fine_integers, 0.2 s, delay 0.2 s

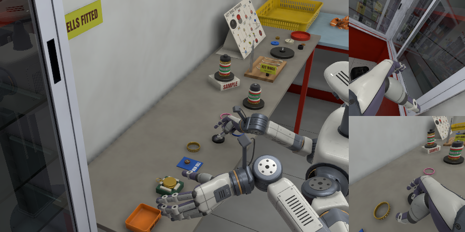R 581 -253 72, 67 31 -67, 43 -90 2, 48, tips 15 4 124, 15 90 126, 6 44 74, -10 40 66, -22 39 60. L 379 484 432, 95 -1 -32, -1 -100 0, 96, tips 15 12 123, 21 -106 124, 4 -106 125, -13 -107 122, -28 -104 102. Base. Camera 7 1139 1127, 41 -73 -54, -87 -49 -1
58145,-25266,7160,-26636,-6149,-11800,4814,1539,359,12416,1509,8995,12555,602,4351,7394,-971,4014,6603,-2171,3872,5986,37853,48358,43176,25440,-172,18347,9600,1501,1196,12309,2112,-10563,12425,395,-10617,12531,-1257,-10692,12153,-2815,-10438,10222,0,0,0

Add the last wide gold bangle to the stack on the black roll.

62569,-20237,4809,-26305,-6824,-11639,4819,1546,367,12418,1543,9032,12548,604,4352,7374,-975,3991,6552,-2154,3866,5987,37856,48353,43173,25428,-186,18354,9600,1501,1195,12310,2112,-10563,12425,395,-10617,12530,-1257,-10692,12153,-2815,-10438,10222,-2,-20,0
